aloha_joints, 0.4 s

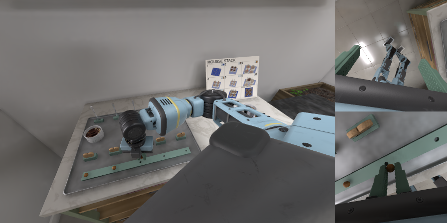R joints 89 35 -82 116 72 -94 118, 409 -123 55, 1 0 -100, -64 -77 0, 15. L joints 144 74 -86 129 121 -111 90, 303 332 335, -1 0 -100, 49 -87 -1, 110. Torso joints 455. Base. Head -39 42. Camera 149 -53 537, 57 -47 -67, -64 -77 0
[2.512, 1.299, -1.508, 2.252, 2.118, -1.943, 1.578, 1.00, 1.559, 0.611, -1.424, 2.016, 1.260, -1.637, 2.066, 0.13, 0.455, 0.000, 0.000, 0.000, -0.689, 0.733]

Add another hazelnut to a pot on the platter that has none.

[2.513, 1.299, -1.507, 2.251, 2.119, -1.944, 1.578, 1.00, 1.583, 0.892, -1.351, 2.173, 1.358, -1.641, 2.017, 0.10, 0.454, 0.000, 0.000, 0.000, -0.688, 0.733]
